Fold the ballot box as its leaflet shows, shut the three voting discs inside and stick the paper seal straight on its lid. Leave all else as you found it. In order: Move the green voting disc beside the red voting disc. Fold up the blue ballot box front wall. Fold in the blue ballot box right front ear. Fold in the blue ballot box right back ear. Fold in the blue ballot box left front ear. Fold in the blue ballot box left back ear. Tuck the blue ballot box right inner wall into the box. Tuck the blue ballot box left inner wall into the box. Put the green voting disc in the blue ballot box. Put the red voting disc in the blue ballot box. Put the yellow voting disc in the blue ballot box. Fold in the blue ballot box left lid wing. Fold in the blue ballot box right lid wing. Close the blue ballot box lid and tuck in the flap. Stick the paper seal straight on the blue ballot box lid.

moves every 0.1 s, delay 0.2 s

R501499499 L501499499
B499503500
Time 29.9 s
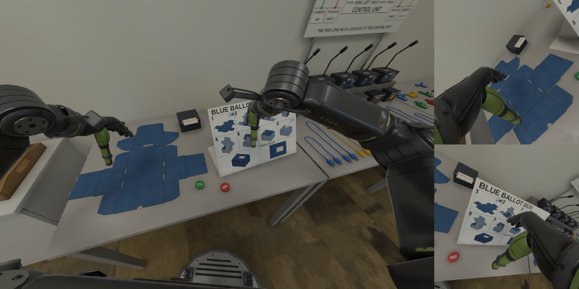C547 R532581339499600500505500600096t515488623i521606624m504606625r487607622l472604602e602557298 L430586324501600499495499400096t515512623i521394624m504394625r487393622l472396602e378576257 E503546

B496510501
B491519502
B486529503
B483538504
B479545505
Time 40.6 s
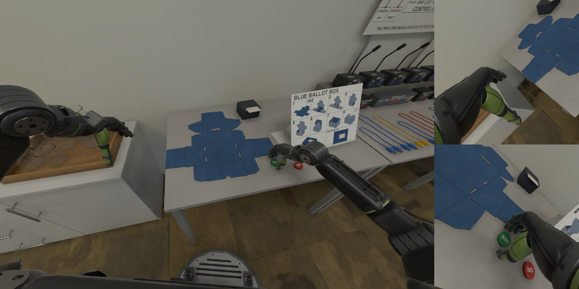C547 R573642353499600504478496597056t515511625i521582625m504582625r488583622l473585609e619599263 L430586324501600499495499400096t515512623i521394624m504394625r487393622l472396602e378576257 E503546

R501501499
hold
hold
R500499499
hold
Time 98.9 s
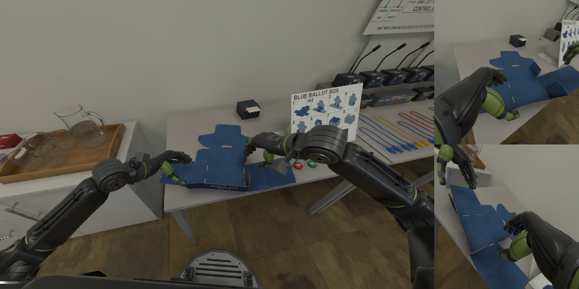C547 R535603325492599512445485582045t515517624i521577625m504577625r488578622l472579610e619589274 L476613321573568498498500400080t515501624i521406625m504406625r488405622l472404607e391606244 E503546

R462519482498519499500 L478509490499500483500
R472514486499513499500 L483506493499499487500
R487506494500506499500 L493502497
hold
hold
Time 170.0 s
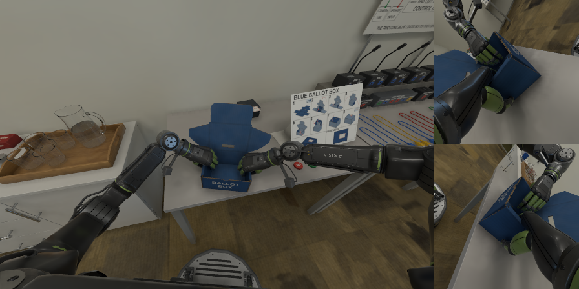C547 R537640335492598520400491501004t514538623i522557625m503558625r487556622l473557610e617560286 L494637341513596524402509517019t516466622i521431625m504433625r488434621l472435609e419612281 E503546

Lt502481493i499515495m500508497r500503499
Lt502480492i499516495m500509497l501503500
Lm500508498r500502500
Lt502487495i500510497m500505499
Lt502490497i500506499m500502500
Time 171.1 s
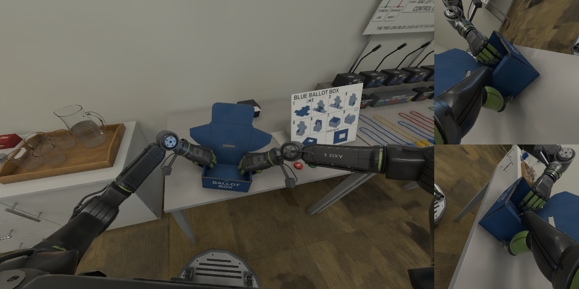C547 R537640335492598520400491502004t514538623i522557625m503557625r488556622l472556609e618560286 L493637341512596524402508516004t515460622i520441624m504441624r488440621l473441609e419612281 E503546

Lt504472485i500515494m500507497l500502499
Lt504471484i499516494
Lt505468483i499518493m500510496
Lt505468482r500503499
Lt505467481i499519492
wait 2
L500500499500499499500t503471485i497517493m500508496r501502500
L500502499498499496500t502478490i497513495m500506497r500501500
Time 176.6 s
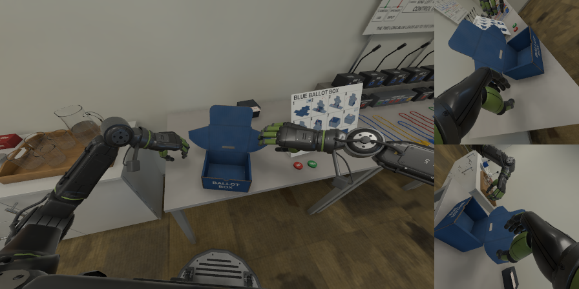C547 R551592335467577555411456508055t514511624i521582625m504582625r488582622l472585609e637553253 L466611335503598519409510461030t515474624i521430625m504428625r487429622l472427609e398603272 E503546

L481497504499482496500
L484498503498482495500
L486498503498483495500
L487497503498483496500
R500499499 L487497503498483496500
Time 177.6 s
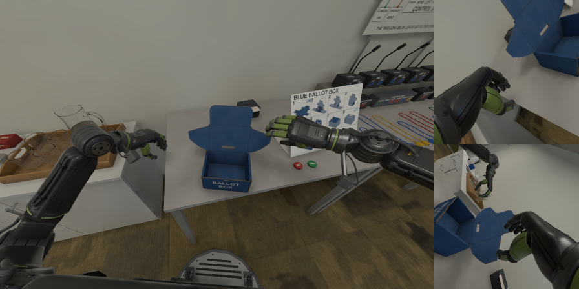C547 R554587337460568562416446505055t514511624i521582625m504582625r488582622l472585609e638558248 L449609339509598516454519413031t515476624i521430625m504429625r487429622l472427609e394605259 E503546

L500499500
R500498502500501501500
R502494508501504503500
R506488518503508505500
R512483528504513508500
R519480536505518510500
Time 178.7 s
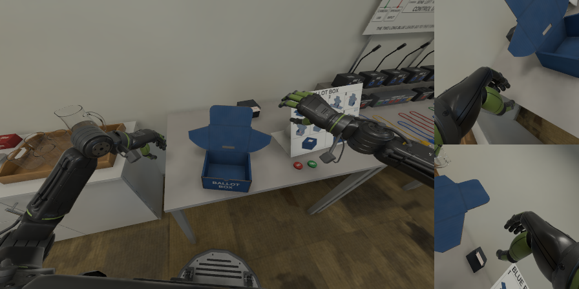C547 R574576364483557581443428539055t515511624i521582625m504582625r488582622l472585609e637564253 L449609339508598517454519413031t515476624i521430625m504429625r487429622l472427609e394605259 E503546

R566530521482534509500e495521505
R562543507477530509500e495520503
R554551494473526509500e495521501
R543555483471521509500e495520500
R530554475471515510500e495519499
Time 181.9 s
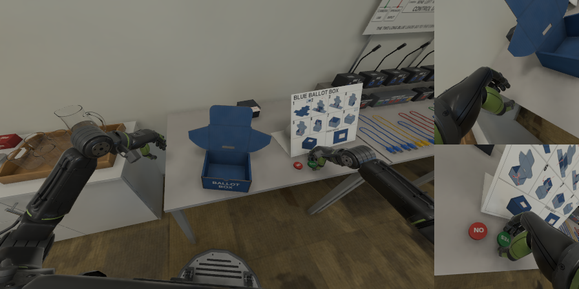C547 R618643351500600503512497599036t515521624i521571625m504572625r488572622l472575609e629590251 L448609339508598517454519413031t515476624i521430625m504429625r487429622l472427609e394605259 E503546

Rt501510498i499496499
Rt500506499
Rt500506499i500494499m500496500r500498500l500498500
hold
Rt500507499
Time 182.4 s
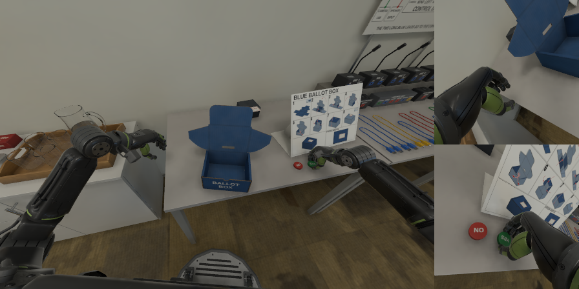C547 R618643351500600503512497599033t515524624i521571625m504572625r488568622l472570609e629590251 L448609339508598517454519413031t515476624i521430625m504429625r487429622l472427609e393605259 E503546

Rt500508499r500499500l500499500
hold
hold
hold
R498485499
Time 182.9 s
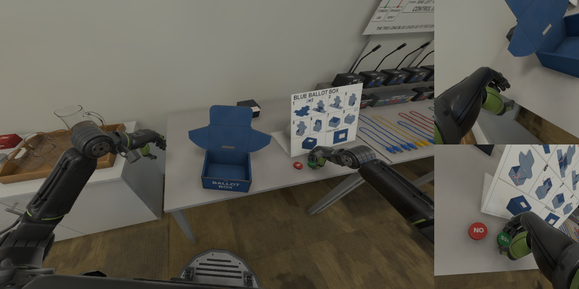C547 R618643351500600503512497599032t515523624i522570625m504571625r488566622l472568609e629590251 L448609339508598517454519413031t515476624i521430625m504429625r487429622l472427609e393605259 E503546

R496470498
R491462497500497500500t501508498i499497500m500496499r500499500l500499500
R484464495500494500500i499496500
R476468492500489500500m500495499r500498500l500498500
R469472490500484500500t500507499i500494499m501494499
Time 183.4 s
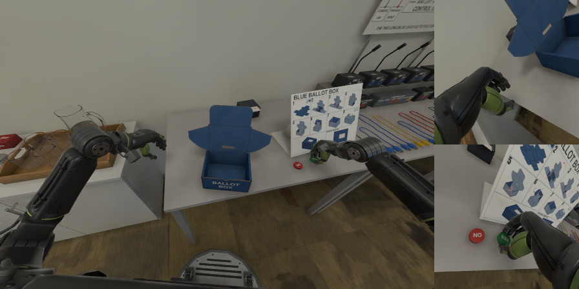C547 R615631351500600503509497599028t515527624i521568625m504571626r488565622l472567609e631587251 L448609339508598517454519413031t515476624i521430625m504429625r487429622l472427609e393605259 E503546

R464475489500481500500t500508498m501493498
R461478489500480500500t500510498i500493499r500499500
R460480488500481500500t500512497
R460480488500481500500m500493498r500499500l500499500
R460480487500481500500t500511498
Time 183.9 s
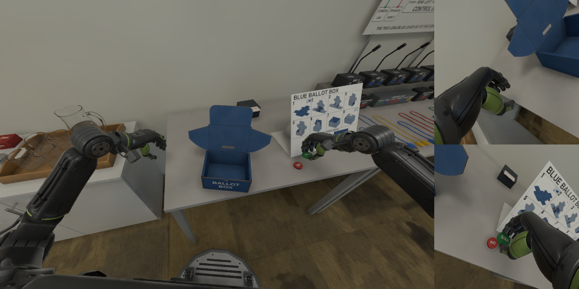C547 R595617345500600504475496597027t515526624i521567626m504570626r488563622l472566609e633582252 L448609339508598517454519413031t515476624i521430625m504429625r487429622l472427609e394605259 E503546

R460480488500481501500t500509498i499495498
R460480488500481501500t500505499i500501500m501493498
R460480488500481500500t499502500i500504501m501493498
R460480487500481500500t499500500i500503501m501494498
R460480487500481500500t499500500
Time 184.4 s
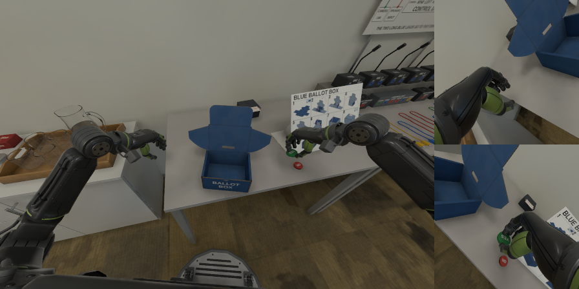C547 R574607339498600503443496582025t515528624i521564625m504571627r488563621l472565609e630583259 L448609339508598517454519413031t515476624i521430625m504429625r487429622l472427609e394605259 E503546

R460480488500481500500i500501500m500495498
R460481488500481500500t500501500
R460485490500481500500
R460491492500481500500t500503500
R459503496500482501500t500505499m500497499
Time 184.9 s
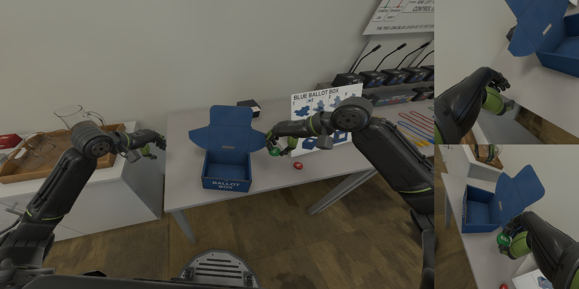C547 R552597332498600503418497557028t515524624i521566625m504569626r488563621l472565609e622584273 L449609339508598517454519413031t515476624i521430625m504429625r487429622l472427609e394605259 E503546

R458513501500483501500t500506499i500499500m500496499r500499500l500499500
R458522505500483500500t500505499
R458528507500483500500t500504499
R460532507500483500500t500503500
R464534506501484500500t500502500
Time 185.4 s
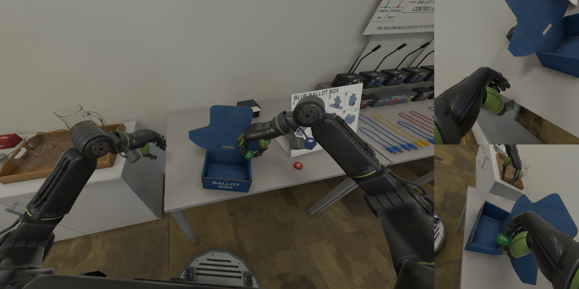C547 R530606333497600501404497526027t515525624i521565625m504570626r488562621l472564609e607590286 L449609339508598517454519413031t515476624i521430625m504429625r487429622l472427609e394605259 E503546

R472537505501488501500i500501500
R480538504501493501500t500502499
R489539502m500497499
R495537500500499500500
R499533500500500500500t500503500
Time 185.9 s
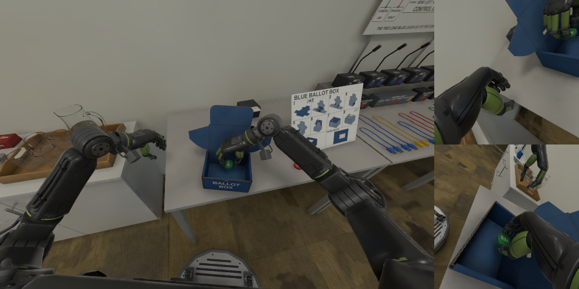C547 R516626336496600500400496507028t515524624i521566625m504569626r488562621l472564609e595598288 L449609339509598517454519413031t515476624i521430625m504429625r487429622l472427609e394605259 E503546

R500527500t501506499i500498500m501496499
R501522499t501507499
R501517499t500506499r500499500
R501509499t499504499
R501503499t500502500i500501500m500496499
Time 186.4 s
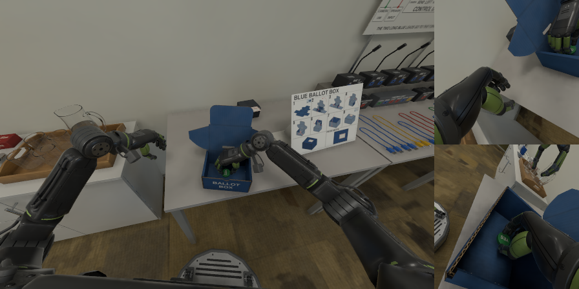C547 R515640336496600500400496507026t515526624i521564625m504570626r488562621l472564609e593604285 L449609339509598517454519413031t515476624i521430625m504429625r487429622l472427609e394605259 E503546

Rt500501500i500501500m500499500r500501500
Rt501500500i500502500m500502500r500502500l500501500
Rt500498499i500505500m500504500r500504500l500504500
Rt500496500i500507501m500507500r500506500l500506500
Rt500486499i500519501m500513499r500517500l499516500
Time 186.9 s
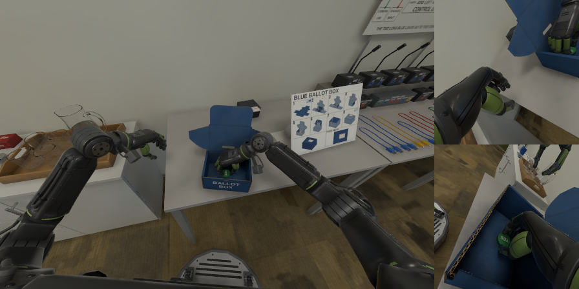C547 R515641336496600500400496507028t515524625i521564624m504570626r488562621l472564609e593604285 L449609339509598517454519413031t515476624i521430625m504429625r487429622l472427609e394605259 E503546

Rt500489500i500521501m500509499l500516500
Rt500493500i500517500r500512500l501512499
Ri500503500
Ri500496500
Rm500499500l500501500
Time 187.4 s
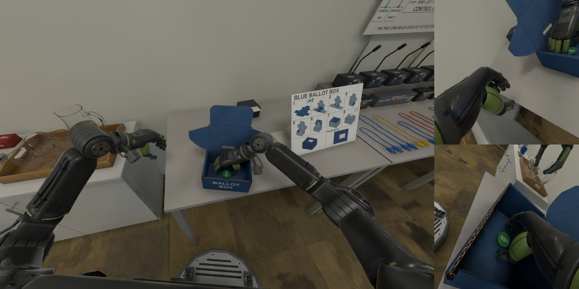C547 R515641336496600500400496507058t515512624i521587625m504582625r488581622l472583609e593604284 L449609339509598517454519413031t515476624i521430625m504429625r487429622l472427609e394605259 E503546

hold
hold
R501483499
R502466499
R505457499
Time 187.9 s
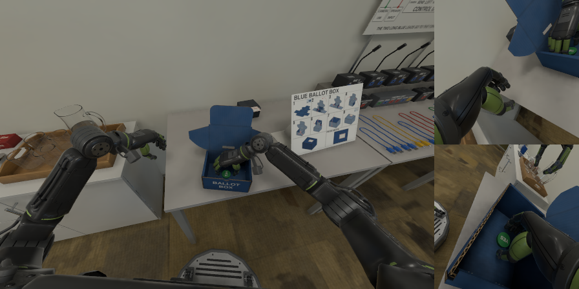C547 R515639336496600500400496507054t515512624i521582625m504581625r488581622l472584609e594603285 L449609339509598516454519413031t515476624i521430625m504429625r487429622l472427609e394605259 E503546

R507457498t500499500i500501500m500501500r500502500l500501500e509481509
R514459496500503500500
R522464495500508500500r500501500
R531471494500513500500
R539477492500516500500
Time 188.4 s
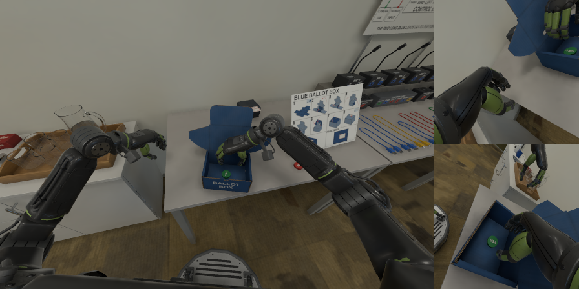C547 R520619335497600501401496511056t515511624i521582625m504582625r488583622l472585609e598596288 L449609339509598517454519413031t515476624i521430625m504429625r487429622l472427609e394605259 E503546

R544481491499518500500
R547483491499518500500
R547484492500518500500
R547485491500518500500
R547485491500518500500
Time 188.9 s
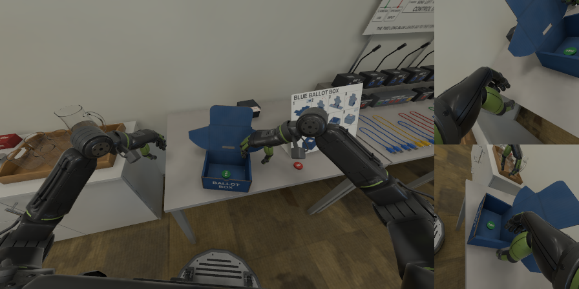C547 R542608332497600502409497541056t515511624i521582625m504582625r488583622l472585609e614590278 L449609339509598517454519413031t515476624i521430625m504429625r487429622l472427609e394605259 E503546

R547485492500518500500
R545488494499518500500
R543493497499518500500
R538501504500518500500
R534510510500518500500
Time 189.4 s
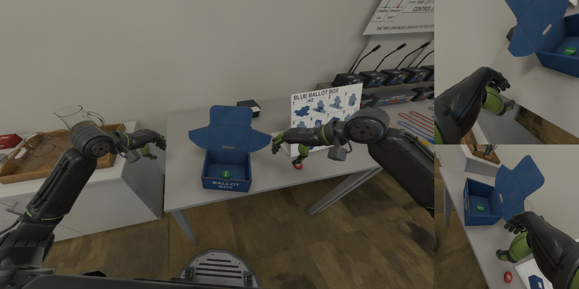C547 R569601329497600503431496572056t515511624i521582625m504582625r488583622l472585609e632580257 L448609339509598517454519413031t515476624i521430625m504429625r487429622l472427609e394605259 E503546

R530519515500518500500
R528523519500518500500
R527526521500518500500
R526527522500519500500
R525528521500519500500
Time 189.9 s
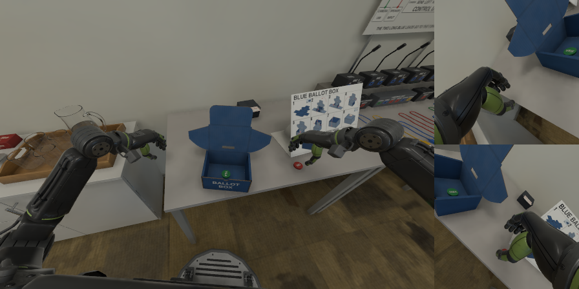C547 R585612338498600503459496591056t515511624i521582625m504582625r488583622l472585609e634580251 L448609339509598517454519413031t515476624i521430625m504429625r487429622l472427609e394605259 E503546

R525527521500518500500
R526527522501518499500
R524526520501517499500
R514516512500511500500
hold
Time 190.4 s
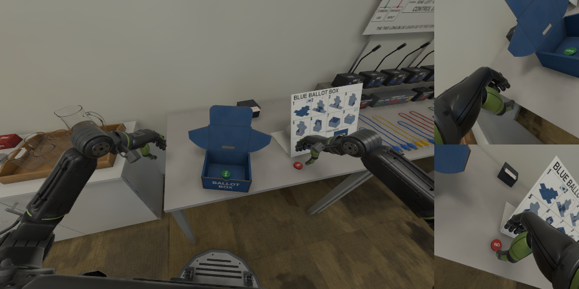C547 R599627350499600504491496600056t515511624i521583625m504582625r488583622l472585609e630587253 L448609339508598517454519413031t515476624i521430625m504429625r487429622l472427609e394605259 E503546

hold
hold
R500499499
hold
R500508498
R501522496
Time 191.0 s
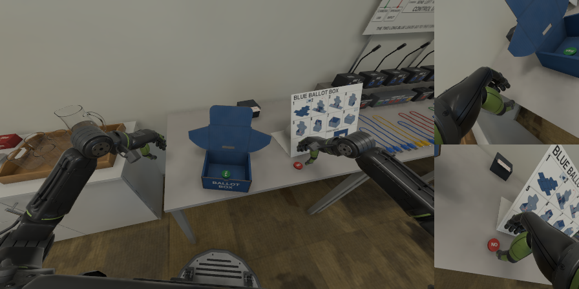C547 R600628351500600503495497600056t515511624i521582625m504582625r488583622l472585609e630588254 L448609339508598517454519413031t515476624i521430625m504429625r487429622l472427609e394605259 E503546

R501529495
R501524496
R500518498
R499514499
R499510499
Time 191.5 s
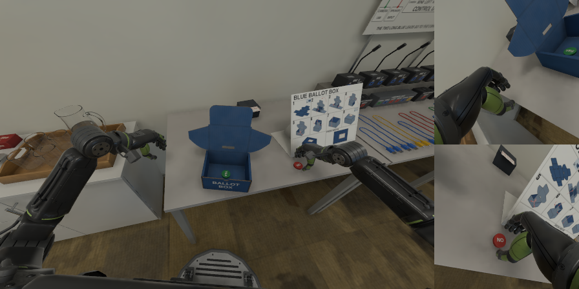C547 R601639349500600503495497600056t515511624i521583625m504582625r488583622l472585609e628591252 L448609339508598517454519413031t515476624i521430625m504429625r487429622l472427609e393605259 E503546

hold
hold
Rt500506500i500494500m500494500r500494500l500493500
R500499500t500512500i500488500m500488500r500488500l500487500
Rt500512500i500488500m500488500r500488500l500487500
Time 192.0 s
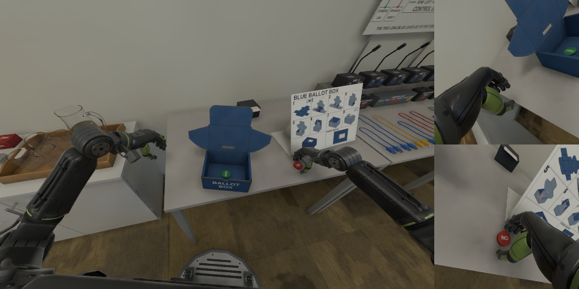C547 R601643349500600503495497600056t515511624i521583625m504582625r488583622l472585609e628593251 L448609339508598517454519413031t515476624i521430625m504429625r487429622l472427609e394605259 E503546

Rt500510500i500493500m500495500r500495500l500495500
Rt500503500i500496500m500496500r500495500l500496500
Rt500501500i500499500m500499500r500495500l500496500
Rt501506498i500496499m500497499
Rt501512497i500494499m500497499
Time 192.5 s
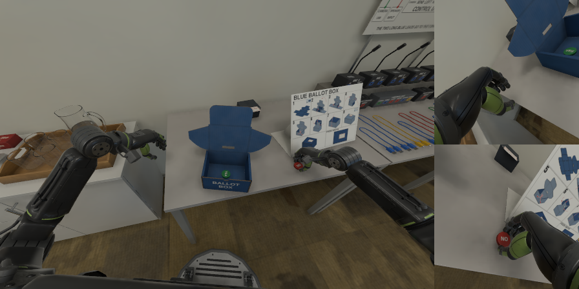C547 R601643349500600503495497600034t515522625i521571625m504570626r488570622l472571609e628593252 L448609339508598517454519413031t515476624i521430625m504429625r487429622l472427609e394605259 E503546

Rt501513497
Rt501514497i500492498m500495498r500498500l500498500
Ri499491498
Rm500494498l500498500
Rm500495499
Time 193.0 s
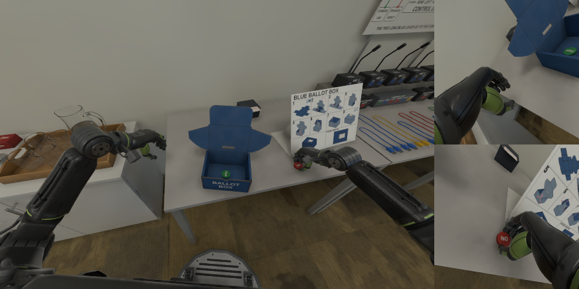C547 R601643349500600503495496600032t515523624i521570625m504570625r488565622l472567609e628593252 L448609339508598517454519413031t515476624i521430625m504429625r487429622l472427609e394605259 E503546

R500497499
R498485498
R496471497
R489465495
R481467492
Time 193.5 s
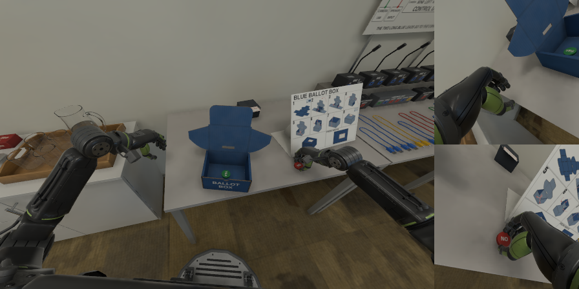C547 R600639349500600504495496600032t515523624i521570625m504570625r488564622l472566609e629591252 L448609339508598516454519413031t515476624i521430625m504429625r487429622l472427609e393605259 E503546

R472471488500499500500
R463477484
R455481481500498500500e496502509
R452484480e493505512
R451486479
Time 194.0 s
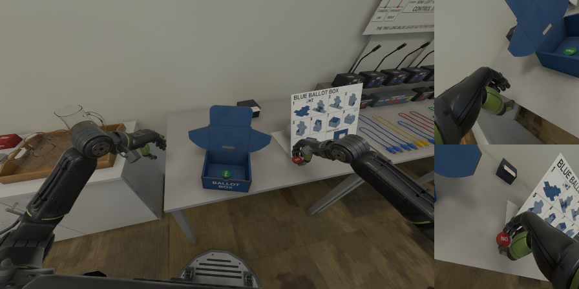C547 R586624343500600504494496600032t515523624i521570625m504570625r488564622l472566609e629589254 L448609339508598517454519413031t515476624i521430625m504429625r487429622l472427609e394605259 E503546

R450487479499499500500
R450487481499498500500
R450488484t500513497
R450491488500498500500
R450494494
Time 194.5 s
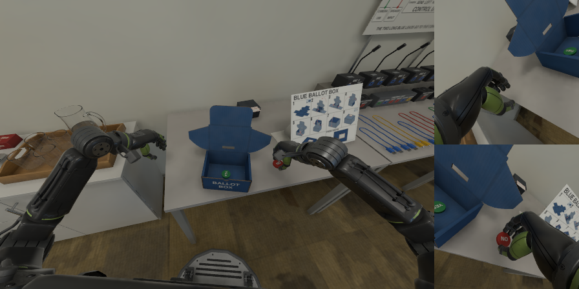C547 R563618334500600504492496600032t515523624i521570625m504570625r488564622l472566609e622595262 L448609339508598517454519413031t515476624i521430625m504429625r487429622l472427609e394605259 E503546

R448497500499499500500
R448500505
R450504509
R454508510e462505523
R463514508
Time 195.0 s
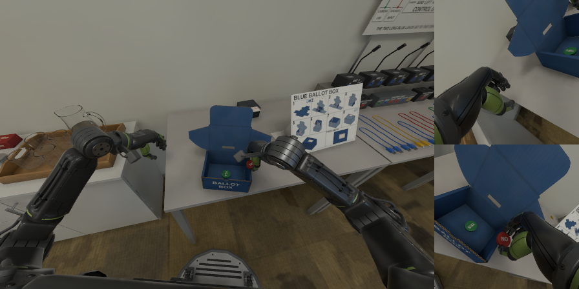C547 R533616332500600503490497599032t515523624i521570625m504570625r488564622l472566609e597603283 L449609339508598516454519413031t515476624i521430625m504429625r487429622l472427609e394605259 E503546

R472520505
R482527503
R490531502
R497530500
R500526499
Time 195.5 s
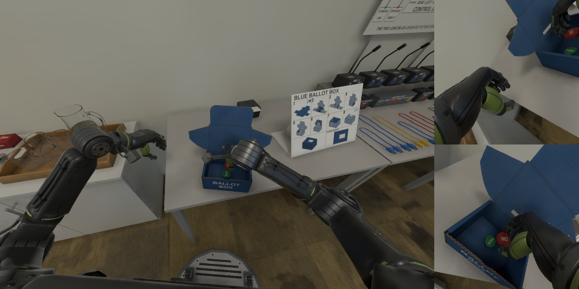C547 R517627336500600503490497599032t515523624i521570625m504570625r488564622l472566609e587608285 L449609339509598517454519413031t515476624i521430625m504429625r487429622l472427609e394605259 E503546

R501521499
R501517499
R501509499
Rt500510498i500494499
Rt500503500i500498500m500499500
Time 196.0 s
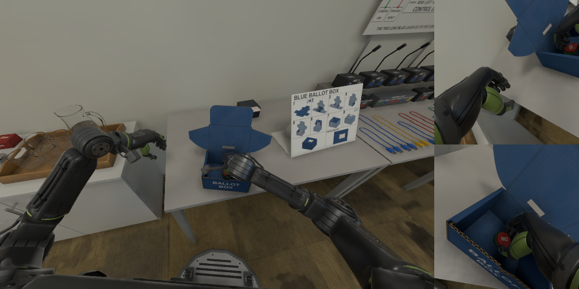C547 R516639336500600503490497599032t515523624i521570625m504570625r488564622l472566609e587611281 L449609339509598517454519413031t515476624i521430625m504429625r487429622l472427609e394605259 E503546

R501499500t500499500i500501500m500501500r500501500l500501500
Rt500497500i500503500m500503500r500504500l500504500
Rt500495500i500505500m500505500r500506500l500506500
R501499499t500490500i500511500m500511500r500515500l500516500
Rt500492500i500508500l500514500
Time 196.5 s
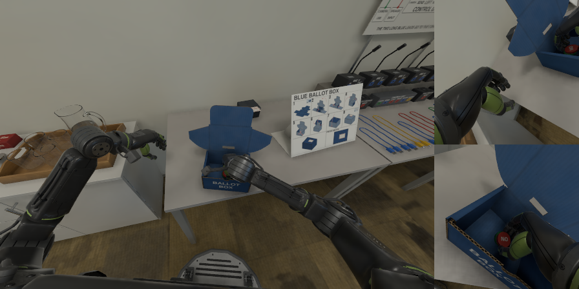C547 R516639336500600504490496599037t514520624i521573625m504572626r488567622l472568609e587612281 L449609339509598517454519413031t515476624i521430625m504429625r487429622l472427609e394605259 E503546

Rm500506500r500510500
Rt501499500
hold
hold
hold
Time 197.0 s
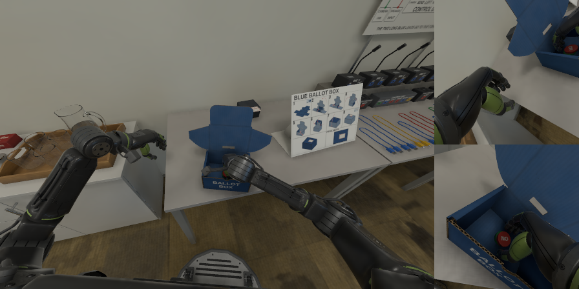C547 R516639336500600504490496599054t515512624i521581625m504581626r488581622l472583609e587612280 L449609339509598517454519413031t515476624i521430625m504429625r487429622l472427609e394605259 E503546

R501482499e501493508
R501466499e500487514
R504457499
R508457498
R518459498502502499500
R528463498504506499500
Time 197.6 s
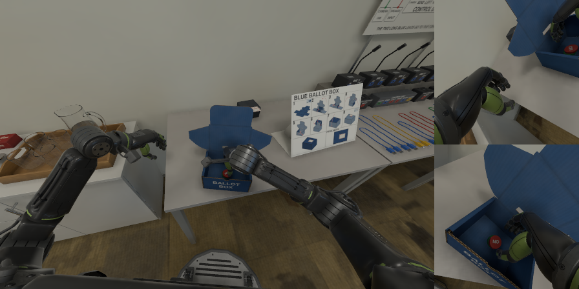C547 R517623336500600504490496599054t515512624i521581625m504582626r488582622l472583609e587606286 L449609339509598517454519413031t515476624i521430625m504429625r487429622l472427609e394605259 E503546

R537469498505509498500
R543473498505510498500
R547476498506510497500
R549477498506510497500e531486490
R550477498506510497500e532485487
